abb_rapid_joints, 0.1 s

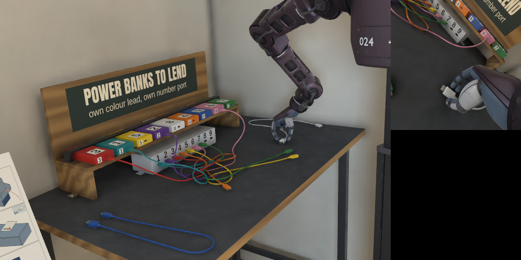R joints -27 77 -101 87 -49 -70 -151, -83 -523 855, 0 0 -100, 50 -87 0, 22, tips 13 22 104, 20 56 105, 5 56 105, -8 34 56, -18 33 50. Torso joints 812. Base. Camera 851 537 1322, -47 -84 -29, -86 51 -9
MoveAbsJ [-27.1,77.1,-101.3,86.6,-48.7,-69.6,-151.1], vmax, fine, tool0;
g_MoveTo 22.0;
Set_thumb [12.7,21.8,104.1];
Set_index [19.6,56.4,105.1];
Set_middle [5.3,56.5,104.9];
Set_ring [-8.2,33.8,55.8];
Set_little [-18.0,32.8,49.7];
Set_torso [812.0];
Set_base [0.0,0.0,0.0];

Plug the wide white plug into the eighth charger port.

MoveAbsJ [-27.0,76.4,-101.2,85.8,-48.4,-69.3,-151.2], vmax, fine, tool0;
g_MoveTo 21.6;
Set_index [19.6,55.6,104.9];
Set_middle [5.2,56.7,104.7];
Set_ring [-8.3,33.8,56.0];
Set_little [-18.1,32.8,50.2];
Set_base [0.0,-0.1,0.0];
